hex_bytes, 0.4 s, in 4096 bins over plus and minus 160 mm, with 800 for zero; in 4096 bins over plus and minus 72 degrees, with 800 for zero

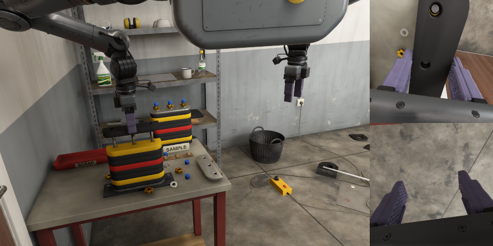R 409 280 968, 0 100 0, 70 0 71, 76. L -207 324 841, 0 100 0, 25 0 -97, 53. Base. Camera 573, -2 36 93, 100 5 0

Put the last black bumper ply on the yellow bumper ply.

8008008008008008003157FF8008518008008008AC800800800
